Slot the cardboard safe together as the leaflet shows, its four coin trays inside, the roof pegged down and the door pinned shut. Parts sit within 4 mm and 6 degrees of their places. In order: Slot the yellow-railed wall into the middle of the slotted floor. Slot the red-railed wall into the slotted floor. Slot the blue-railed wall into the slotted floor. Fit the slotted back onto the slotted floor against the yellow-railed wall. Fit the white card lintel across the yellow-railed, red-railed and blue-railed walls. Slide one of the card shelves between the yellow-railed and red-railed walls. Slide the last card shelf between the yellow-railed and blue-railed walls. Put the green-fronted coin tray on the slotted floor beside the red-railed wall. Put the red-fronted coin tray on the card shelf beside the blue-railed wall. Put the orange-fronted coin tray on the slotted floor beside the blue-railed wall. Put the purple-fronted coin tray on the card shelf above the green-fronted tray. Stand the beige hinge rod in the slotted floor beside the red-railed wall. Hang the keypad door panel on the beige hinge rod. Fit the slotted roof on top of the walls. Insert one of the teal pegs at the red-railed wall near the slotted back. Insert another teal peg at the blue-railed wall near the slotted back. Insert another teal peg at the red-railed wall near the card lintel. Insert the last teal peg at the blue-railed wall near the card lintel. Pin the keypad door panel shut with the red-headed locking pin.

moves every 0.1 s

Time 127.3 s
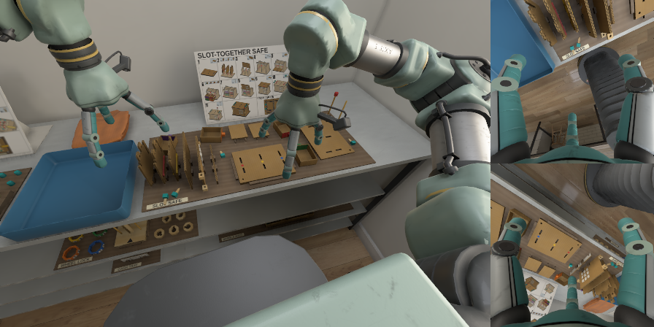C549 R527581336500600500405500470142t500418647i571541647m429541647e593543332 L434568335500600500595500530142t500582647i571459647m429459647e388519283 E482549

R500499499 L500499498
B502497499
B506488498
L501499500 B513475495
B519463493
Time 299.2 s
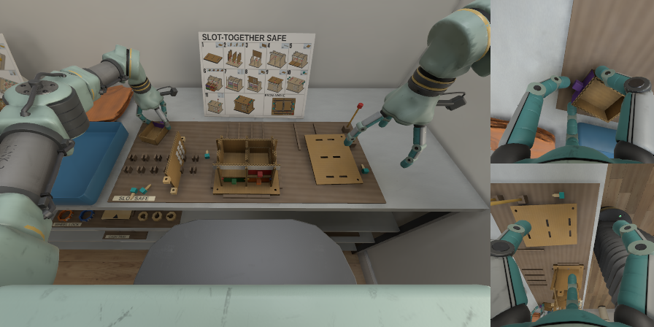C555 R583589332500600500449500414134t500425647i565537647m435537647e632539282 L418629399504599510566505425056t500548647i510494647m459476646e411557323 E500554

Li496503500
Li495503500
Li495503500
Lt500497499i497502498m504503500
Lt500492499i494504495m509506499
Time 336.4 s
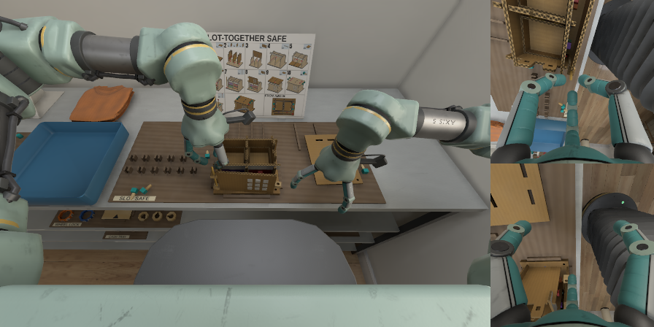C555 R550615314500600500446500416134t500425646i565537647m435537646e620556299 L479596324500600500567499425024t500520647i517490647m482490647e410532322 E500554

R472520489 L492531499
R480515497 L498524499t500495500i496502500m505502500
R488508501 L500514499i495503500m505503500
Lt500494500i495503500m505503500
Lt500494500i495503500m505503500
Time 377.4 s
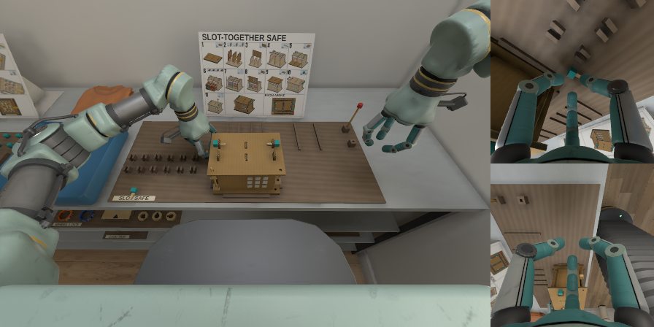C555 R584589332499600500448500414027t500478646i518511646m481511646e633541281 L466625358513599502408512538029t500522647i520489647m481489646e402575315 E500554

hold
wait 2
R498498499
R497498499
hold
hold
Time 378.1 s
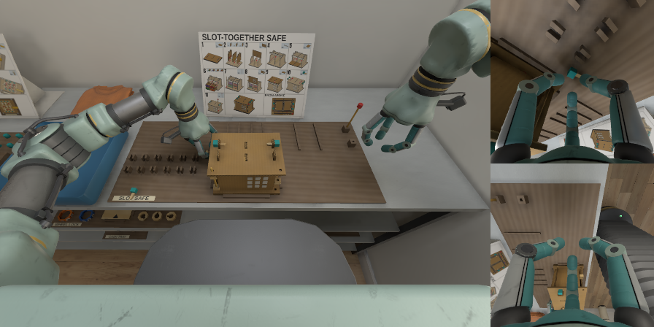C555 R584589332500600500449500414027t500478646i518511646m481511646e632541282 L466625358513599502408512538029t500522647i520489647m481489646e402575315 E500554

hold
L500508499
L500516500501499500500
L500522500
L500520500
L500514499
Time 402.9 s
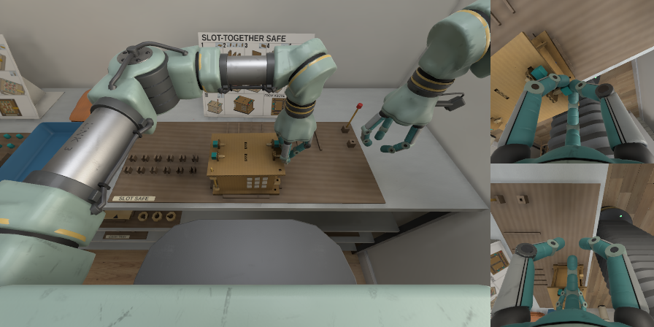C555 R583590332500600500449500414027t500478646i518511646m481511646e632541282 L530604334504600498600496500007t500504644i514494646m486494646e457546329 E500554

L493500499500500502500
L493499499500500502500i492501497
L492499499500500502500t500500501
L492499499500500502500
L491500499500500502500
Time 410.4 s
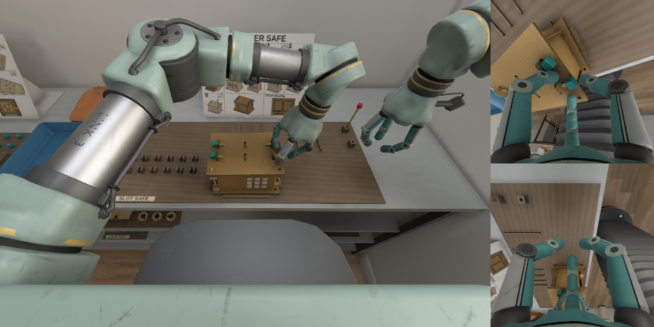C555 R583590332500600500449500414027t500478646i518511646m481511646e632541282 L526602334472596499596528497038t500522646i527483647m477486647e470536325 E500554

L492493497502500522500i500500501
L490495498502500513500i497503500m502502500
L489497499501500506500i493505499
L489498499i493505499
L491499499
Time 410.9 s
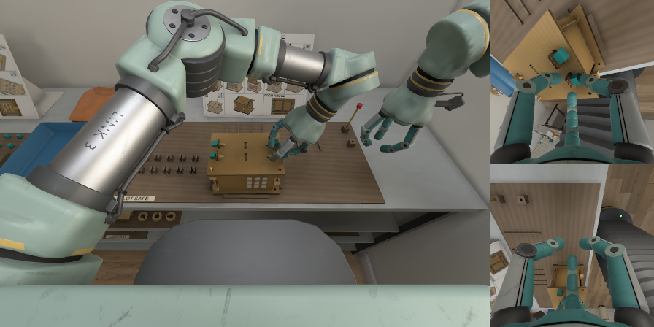C555 R583590332500600500449500414027t500478646i518511646m481511646e631541282 L521601334457590501590543498031t500522646i522487647m480489647e479531321 E500554

L494499498
hold
Li499501500
hold
hold
L498499499
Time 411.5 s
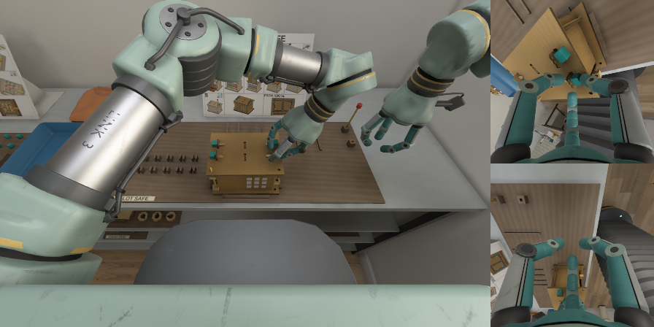C555 R583590332499600500449500414027t500478646i518511646m481511646e631541282 L521601334457590501590543498029t500522646i519489647m480489647e478531321 E500554

Ri501500500
R501499506500502500500 L502492499
R504501515500504500500 L505484499t500500501
R507503529500508500500 L500473499501496499500
R510505539500511500500 L489467499502491499500
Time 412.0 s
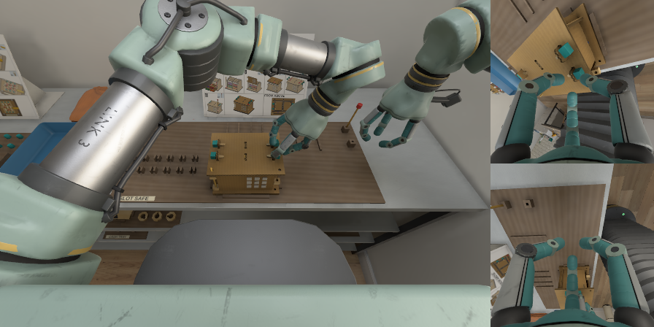C555 R585591339499600500444500417028t500478646i519511646m481511646e630541284 L521595334457590501590543500029t500523647i519489647m480489647e479528320 E500554

R512505549500514500500 L469471500504482498500t500500499e466485508
R513506554500515499500 L451482500506473496500t500500499e445496516
R514507557501516499500 L439492501508467495500e430506519
R514507558501516499500 L434497500508465495500e425512516
R515507558501516500500 L434497500508465496500
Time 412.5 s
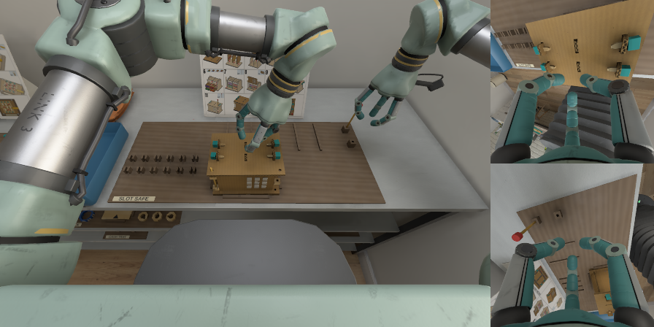C555 R592594363499600500426499432028t500478646i519511646m481511646e621542296 L500589334465593493584535541029t500523646i519489647m480489647e455526326 E500554

R516506557501516500500 L435497499508464496500
R515506554501515500500 L436497499508464496500
R513506550501514499500 L436498499508464496500
R510504540501511499500 L435498500508464496500
R507503530501508499500 L434498499508464496500
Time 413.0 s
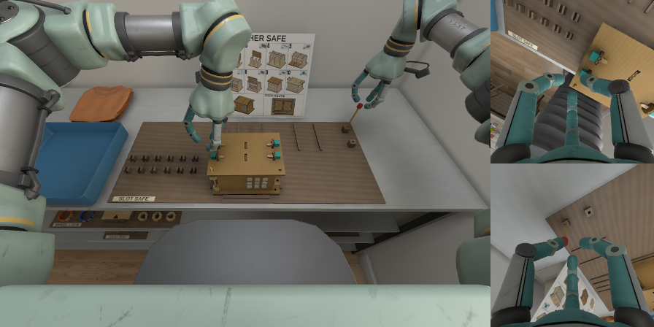C555 R598597385499600500414499449028t500478646i519511646m481511646e604542312 L473589335476596489552523582029t500523646i519489647m480489647e422531325 E500554

R504500517501505499500 L434497499508464496500
L435497499508465496500e432517471
L435497499508465495500
L435498499508465496500
L435498499508464496500
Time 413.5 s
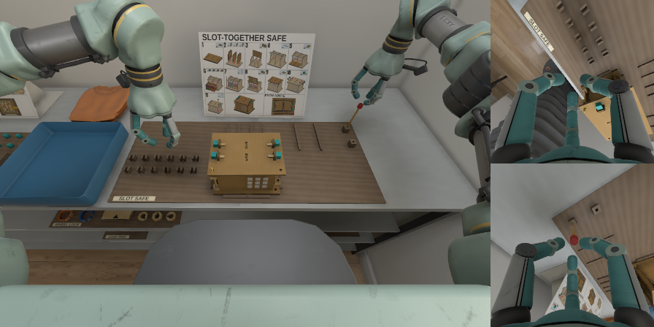C555 R600597388500600500413500451028t500478646i519511646m481511646e597542317 L446588335489599491504509599029t500523646i519489647m480489647e392537312 E500554

L436498499508464496500
L440498499508467496500
L446498499507471496500
L456498499506476497500
L466498499504481498500
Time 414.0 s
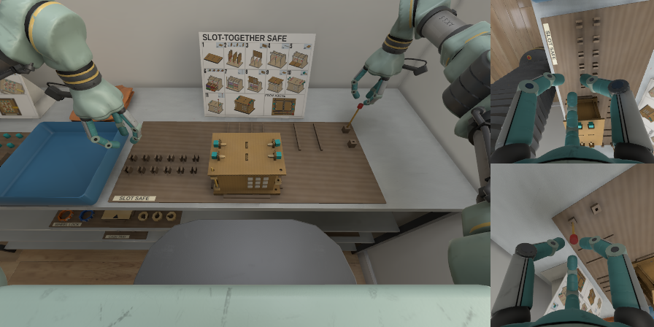C555 R600597388500600500413500451028t500478646i519511646m481511646e597542317 L423588336498600499460500592029t500523646i519489647m480489647e372542293 E500554

L479498499503487499500
L490499499
L497499499
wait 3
R500499497
R500499496 L502498499
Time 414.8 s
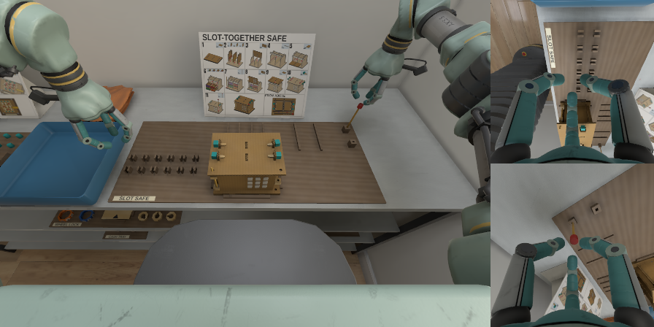C555 R600597388500600500413500451028t500478646i519511646m481511646e597542317 L418588336498600500452499588029t500523646i519489647m480489647e369543289 E500554

hold
hold
L501499499
hold
R500498497
R500499497
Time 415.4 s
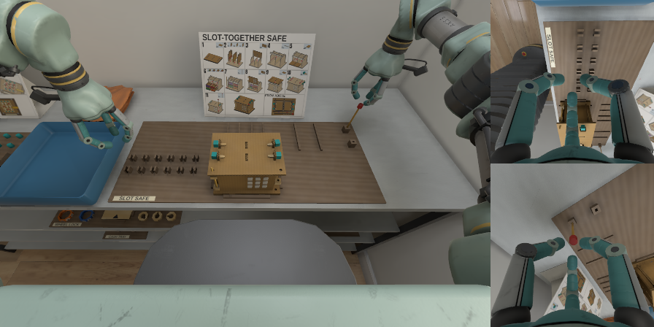C555 R600597388500600500413500451028t500478646i519511646m481511646e598542317 L419588336498600500452499588029t500523646i519489647m480489647e369543289 E500554

R500504496
R500511496501500500500
R499516496502500500500
R499517496
R499512497
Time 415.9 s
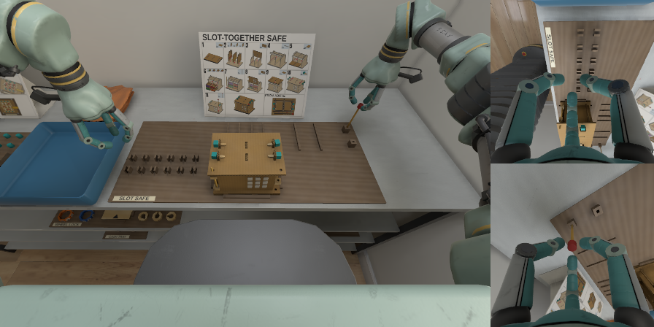C555 R599603387500600502413501451028t500478646i519511646m481511646e601545315 L419588336498600500452499588029t500523646i519489647m480489647e369543289 E500554

R500506497
hold
Rt500502500i498499500m501499500
Rt500505500i496498500m504498500
hold
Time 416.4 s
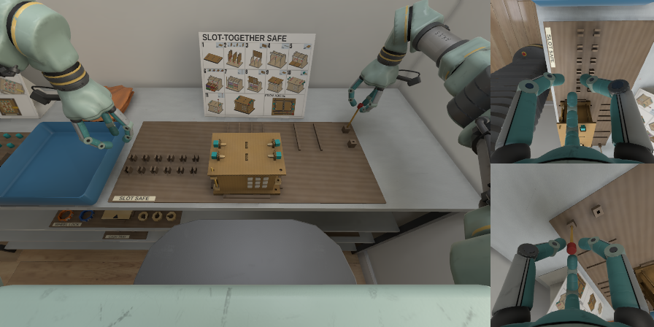C555 R599604387500600502413501451023t500481646i517509646m483510646e601546315 L419588336498600500452499588029t500523646i519489647m480489647e369543289 E500554

Rt500505500i496498500m504498500
Rt500504500i496498500m504498500
Rt500501500i499500500m501499500
Rt500504499i495497498m505497498
Rt500507497i491495495m509494495
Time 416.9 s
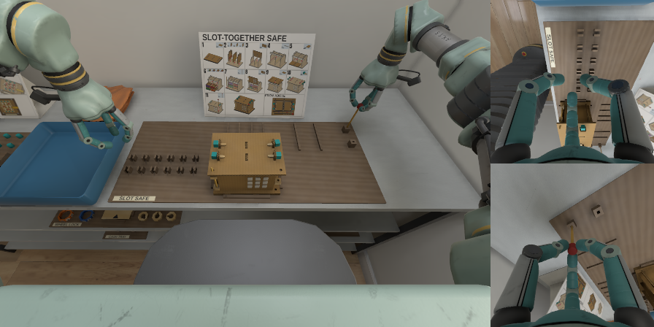C555 R599604387500600502413501451013t500486646i513507646m487508646e601546315 L419588336498600500452499588029t500523646i519489647m480489647e369543289 E500554

Ri491495495
Rt500507497i491495496m509495496
R500498498
R500492498
R500484498t500506497
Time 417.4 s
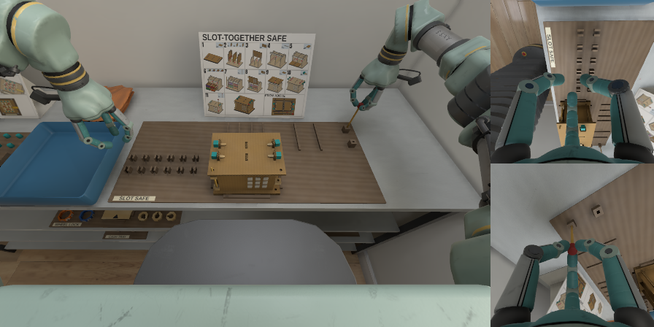C555 R599603387500600502413501451012t500487646i512507646m488507646e601546315 L419588336498600500452499588029t500523646i519489647m480489647e369543289 E500554

R500478498
R500477498
R500482498
hold
hold
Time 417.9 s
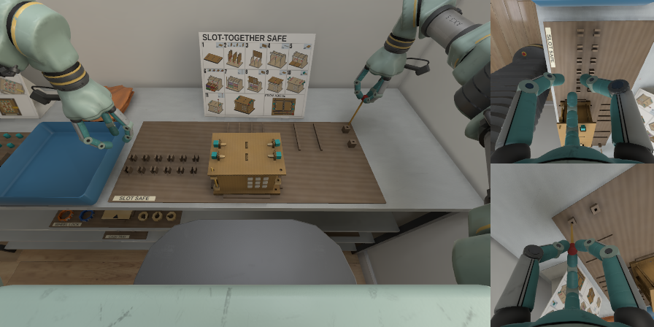C555 R600596387500600502413501451012t500487646i512507646m488507646e600542315 L419588336498600500452499588029t500523646i519489647m480489647e369543289 E500554

hold
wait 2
L511498500498506501500
L523498501497513502500
L541499503495522503500
L554499505494529503500
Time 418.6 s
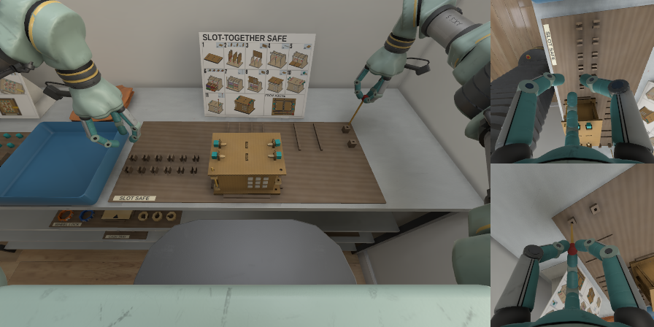C555 R600596387500600502413501451012t500487646i512507646m488507646e601542315 L425588337496600497464501593029t500523646i519489647m480489647e374541295 E500554

L564499506492534504500
L568498506491537505500
L570499505491538505500
L570499505492538504500
L570499505492538504500
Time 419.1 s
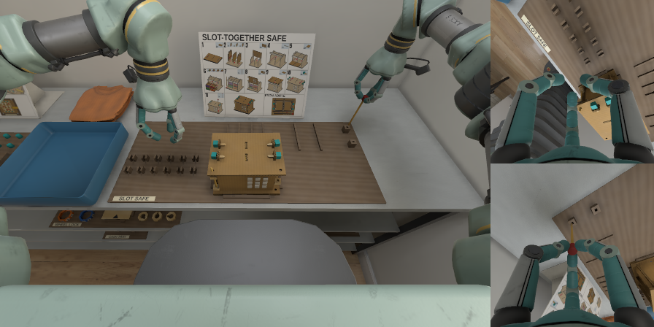C555 R600596387500600502413501451012t500487646i512507646m488507646e600542315 L453588339486598489516513598029t500523646i519489647m480489647e398535316 E500554

L569499505492538504500
L569499505491538505500e581485527
L569499505491538505500e585487521
L569499506491539504500
L569499505492539504500
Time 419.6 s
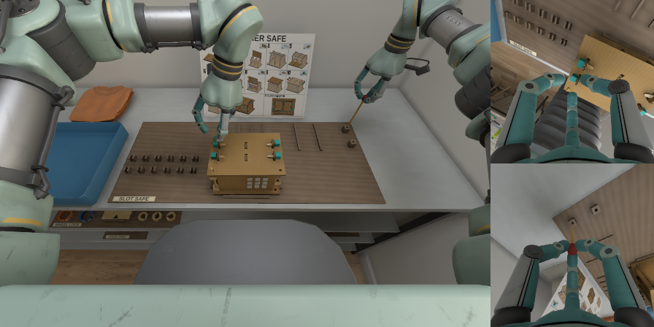C555 R599596387500600502413501451012t500487646i512507646m488507646e600542314 L483588342471595488565528571029t500523646i519489647m480489647e433528326 E500554

L569499505492539504500
L569499504492538504500
L568501505491538504500
L566505505492537504500
L554516503493532503500
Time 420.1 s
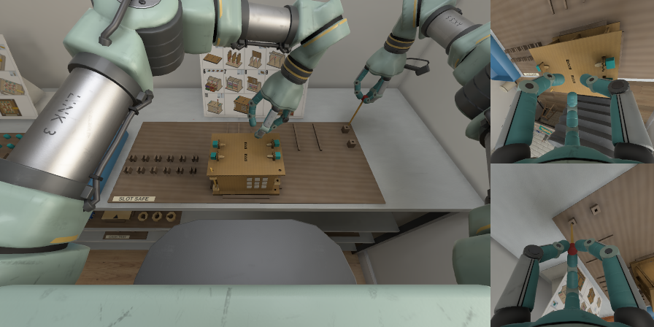C555 R599596387500600502413501451012t500487646i512507646m488507646e600542315 L513589344460591495589540521029t500523646i519489647m480489647e471524322 E500554

L540527502495524502500
L521532500497514501500
L509528500
L501517499
L499508499
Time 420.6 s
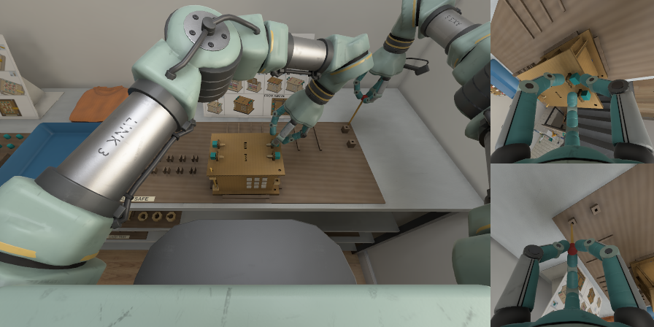C555 R599596387500600502413501451012t500487646i512507646m488507646e599542315 L523600345457590500590543499029t500523646i519489647m480489647e484532318 E500554

hold
Ri491496495m508494495
hold
hold
hold
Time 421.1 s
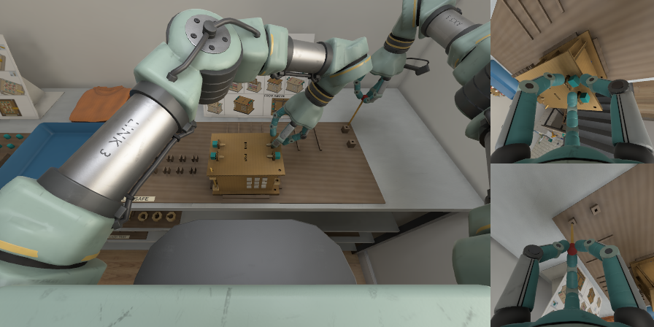C555 R599596387500600502413501451011t500486646i512507646m488507646e600542315 L524601345457590500590543499029t500523646i519489647m480489647e484532318 E500554

L497499498
L496499498
hold
hold
hold
L496498498
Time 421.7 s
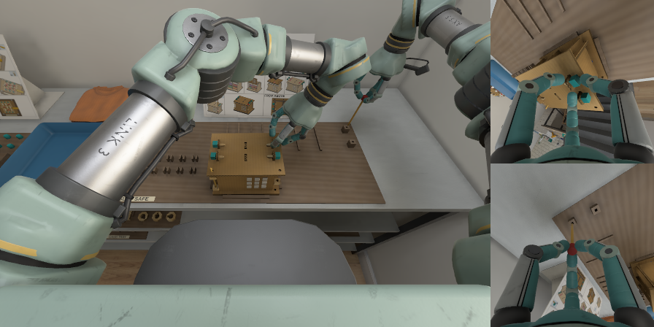C555 R599596387500600502413501451011t500486646i512507646m488507646e600542315 L523601345457590500590543499029t500523646i519489647m480489647e484532319 E500554

L493498497e495504503
L493498496501500499500
L494499496
hold
L498499498500500500500
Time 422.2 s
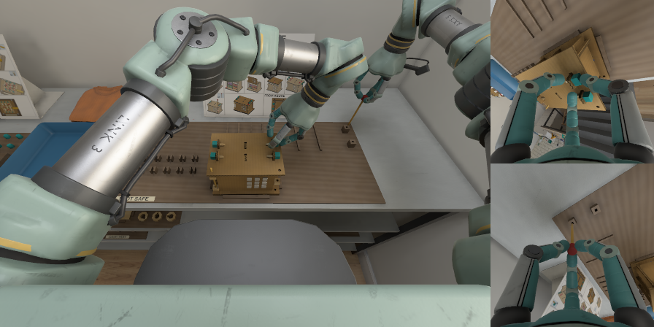C555 R599596387500600502413501451011t500486646i512507646m488507646e600542315 L521601345458591501591542500029t500523646i519489647m480489647e481532320 E500554

Ri492496496m509496496
hold
hold
hold
hold
R498488498 L502490498
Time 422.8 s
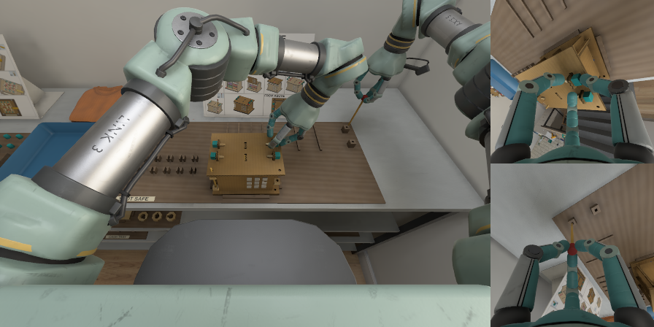C555 R599596387500600502413501451011t500487646i512507646m488507646e600542315 L521601345458591501591542500029t500523646i519489647m480489647e481532320 E500554

R498477498 L504481498500499500500
R498461497 L496471497501495499500
R497450495 L483468496503488498500
R488445488 L462474494505479497500
R477448480 L447484494506471496500
